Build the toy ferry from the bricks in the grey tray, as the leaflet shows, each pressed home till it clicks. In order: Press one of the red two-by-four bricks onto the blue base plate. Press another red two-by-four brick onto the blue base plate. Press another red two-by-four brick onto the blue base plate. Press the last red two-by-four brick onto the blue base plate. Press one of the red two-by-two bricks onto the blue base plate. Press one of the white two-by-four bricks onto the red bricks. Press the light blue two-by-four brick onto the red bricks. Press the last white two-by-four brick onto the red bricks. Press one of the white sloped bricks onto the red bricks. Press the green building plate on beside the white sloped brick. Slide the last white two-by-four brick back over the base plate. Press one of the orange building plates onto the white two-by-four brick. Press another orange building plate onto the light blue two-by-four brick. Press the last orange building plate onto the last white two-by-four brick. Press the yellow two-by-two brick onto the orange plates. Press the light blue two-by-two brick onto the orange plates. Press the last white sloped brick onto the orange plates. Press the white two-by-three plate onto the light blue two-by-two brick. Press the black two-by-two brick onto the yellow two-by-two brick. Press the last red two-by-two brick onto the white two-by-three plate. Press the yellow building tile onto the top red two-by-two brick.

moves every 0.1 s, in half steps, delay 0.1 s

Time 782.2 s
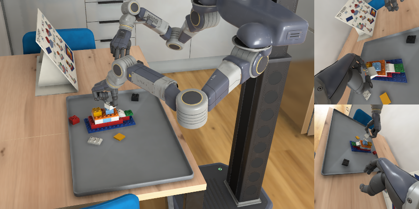C533 R461688634500600500465500406039t515519624i524573625m506574625r490540566l479539560e523682687 L452694555500600500573500432011t517471607i518436608m507455564r490458557l478458552e524648480

L513492520500538500500
L513492523502536501500
L514496529502536501500
L517504533500534500500
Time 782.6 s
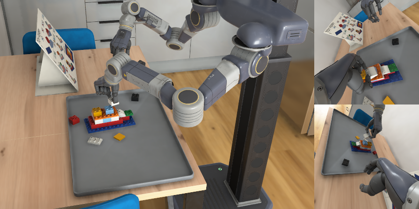C533 R461688634500600500465500406039t515519624i524573625m506574625r490540566l479539560e523682687 L455692560500600500551500414011t517471607i518436608m507455564r490458557l478458552e521649483

L512526525498524499500
L508548513500512500500e497522512
L505546503
L503530499500502500500
